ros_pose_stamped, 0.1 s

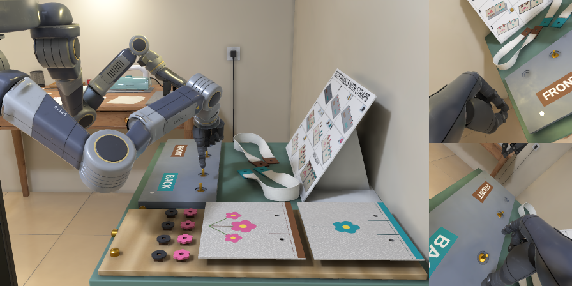R 484 118 77, 2 9 -100, 0 100 9, 60, tips 15 -4 125, 14 98 126, 6 43 74, -10 40 66, -21 39 59. L 372 442 128, 0 0 -100, -100 0 0, 0, tips 12 -39 123, 19 -48 125, 7 -44 68, -10 -42 61, -22 -40 55. Base. Camera 567 -1020 473, -5 95 -30, 100 4 -1
right_pose: {position: {x: 0.4837, y: 0.1179, z: 0.0774}, orientation: {x: 0.000, y: 0.999, z: 0.045, w: 0.008}}
right_gripper: {position: 0.0603}
right_thumb: {thumb_x: 0.0147, thumb_y: -0.0044, thumb_z: 0.1251}
right_index: {index_x: 0.0145, index_y: 0.0985, index_z: 0.1258}
right_middle: {middle_x: 0.0057, middle_y: 0.0434, middle_z: 0.0743}
right_ring: {ring_x: -0.0098, ring_y: 0.0401, ring_z: 0.0660}
right_little: {little_x: -0.0210, little_y: 0.0395, little_z: 0.0592}
left_pose: {position: {x: 0.3720, y: 0.4417, z: 0.1281}, orientation: {x: -0.708, y: 0.706, z: -0.002, w: 0.000}}
left_gripper: {position: 0.0000}
left_thumb: {thumb_x: 0.0121, thumb_y: -0.0390, thumb_z: 0.1228}
left_index: {index_x: 0.0194, index_y: -0.0482, index_z: 0.1248}
left_middle: {middle_x: 0.0065, middle_y: -0.0436, middle_z: 0.0679}
left_ring: {ring_x: -0.0100, ring_y: -0.0415, ring_z: 0.0609}
left_little: {little_x: -0.0217, little_y: -0.0396, little_z: 0.0549}
base: {forward: 0.0000, left: 0.0000, turn_left: 0.000}

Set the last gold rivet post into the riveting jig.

right_gripper: {position: 0.0718}
right_thumb: {thumb_x: 0.0151, thumb_y: -0.0117, thumb_z: 0.1233}
right_index: {index_x: 0.0154, index_y: 0.1059, index_z: 0.1237}
right_middle: {middle_x: 0.0062, middle_y: 0.0438, middle_z: 0.0740}
right_ring: {ring_x: -0.0098, ring_y: 0.0400, ring_z: 0.0660}
right_little: {little_x: -0.0215, little_y: 0.0395, little_z: 0.0585}
left_pose: {position: {x: 0.3720, y: 0.4418, z: 0.1281}, orientation: {x: -0.708, y: 0.706, z: -0.001, w: 0.000}}
left_thumb: {thumb_x: 0.0139, thumb_y: -0.0429, thumb_z: 0.1217}
left_index: {index_x: 0.0199, index_y: -0.0504, index_z: 0.1248}
left_middle: {middle_x: 0.0065, middle_y: -0.0437, middle_z: 0.0683}
left_ring: {ring_x: -0.0101, ring_y: -0.0411, ring_z: 0.0613}
left_little: {little_x: -0.0212, little_y: -0.0399, little_z: 0.0554}
base: {forward: -0.0001, left: 0.0001, turn_left: 0.000}
